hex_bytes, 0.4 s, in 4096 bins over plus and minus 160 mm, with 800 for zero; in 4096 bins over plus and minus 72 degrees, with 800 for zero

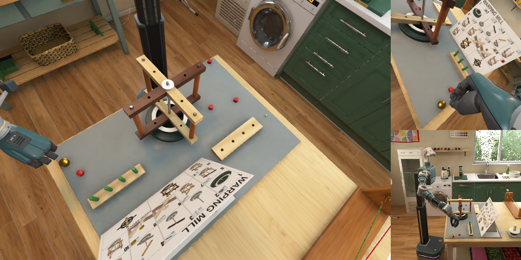R -396 589 184, -16 98 6, 91 18 -38, 0, tips 15 39 125, 21 52 126, 4 53 126, -12 53 122, -28 54 109. Base. Camera 726, 8 91 41, 100 -9 0

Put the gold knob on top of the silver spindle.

7BB8119B67FB8449AC8E47FF7198028008F27FF8008E67FE8008CE8007F68EE80A800800800
